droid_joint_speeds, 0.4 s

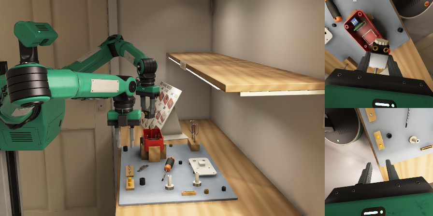R joints 130 58 -122 123 -72 81 -30, 468 -278 184, 0 1 -100, 100 -4 0, 36. L joints 126 33 -118 108 -63 76 112, 535 139 211, -1 0 -100, -75 66 1, 44. Torso joints 607. Base. Camera 595 -1499 577, 0 98 -21, 100 -1 -1

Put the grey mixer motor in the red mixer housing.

[0.00, 0.00, 0.00, 0.00, 0.00, 0.00, 0.00, 0.67, 0.10, -0.13, -0.19, -0.06, 0.11, -0.15, 1.18, 0.69, 0.001, 0.000, 0.000, 0.000]
